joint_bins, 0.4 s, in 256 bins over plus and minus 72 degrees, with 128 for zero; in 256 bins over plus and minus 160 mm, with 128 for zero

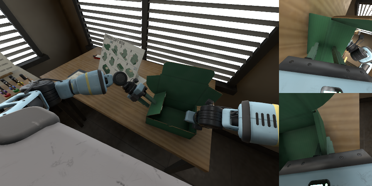R joints 119 30 -123 109 55 -58 94, 518 -141 22, 41 0 -91, 1 -100 0, 9. L joints 83 47 -73 98 113 -49 31, 498 95 90, 1 -82 -58, 1 -58 82, 45. Torso joints 429. Base. Head 22 48. Camera 175 30 536, 62 25 -74, 37 -93 0

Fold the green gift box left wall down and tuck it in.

128 128 128 128 128 128 128 0 144 124 115 135 101 122 157 123 128 128 128 128 128 128
